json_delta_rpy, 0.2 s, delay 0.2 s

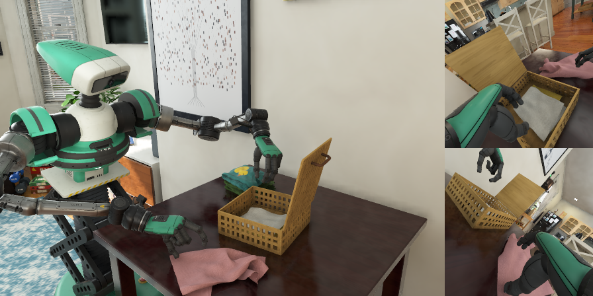R 628 -46 779, 42 28 -86, 70 50 50, 80, tips 15 -1 124, 24 94 126, 7 94 125, -10 40 66, -22 39 59. L 645 279 888, -2 -23 -97, -94 33 -6, 36, tips 15 -21 124, 24 -72 125, 7 -72 125, -10 -40 66, -22 -39 60. Camera 1264 -603 1352, -63 71 -32, 75 66 -3

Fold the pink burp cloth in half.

{"right": {"position": {"x": -9.1, "y": -8.6, "z": 0.7}, "rotation": {"roll": 0.2, "pitch": 0.4, "yaw": 3.8}, "grip": 0.88}}
